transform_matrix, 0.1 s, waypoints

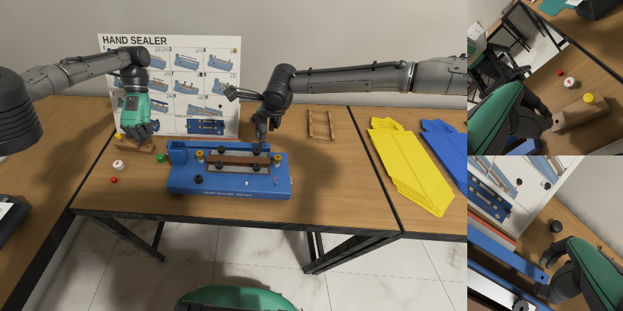R 564 -40 55, -24 0 -97, 97 3 -24, 31, tips 15 24 125, 24 70 125, 7 70 125, -10 40 66, -21 39 59. L 538 319 59, 1 0 -100, 100 1 1, 0, tips 15 -41 124, 17 -52 126, 6 -43 68, -9 -41 60, -21 -40 55. Base. Head 4 43. Camera 151 7 495, 61 6 -79, 8 -100 -1
right matrix: -0.025 0.969 -0.244 0.564 1.000 0.025 -0.003 -0.040 0.003 -0.244 -0.970 0.055; gripper: 0.031; thumb: 0.015 0.024 0.125; index: 0.024 0.070 0.125; middle: 0.007 0.070 0.125; ring: -0.010 0.040 0.066; little: -0.021 0.039 0.059
left matrix: -0.009 1.000 0.006 0.538 1.000 0.009 0.002 0.319 0.002 0.006 -1.000 0.059; gripper: 0.000; thumb: 0.015 -0.041 0.124; index: 0.017 -0.052 0.126; middle: 0.006 -0.043 0.068; ring: -0.009 -0.041 0.060; little: -0.021 -0.040 0.055
base: 0.000 0.000 0.000
head: 0.077 0.746

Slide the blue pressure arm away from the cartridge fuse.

right matrix: -0.029 0.970 -0.240 0.564 1.000 0.028 -0.006 -0.040 0.001 -0.240 -0.971 0.052; middle: 0.006 0.070 0.124; ring: -0.010 0.039 0.065
left matrix: 0.006 1.000 0.001 0.537 1.000 -0.006 0.000 0.319 0.000 0.001 -1.000 0.059; gripper: 0.001; thumb: 0.015 -0.045 0.123; index: 0.017 -0.049 0.125; middle: 0.006 -0.043 0.069; ring: -0.010 -0.042 0.060
head: 0.078 0.741
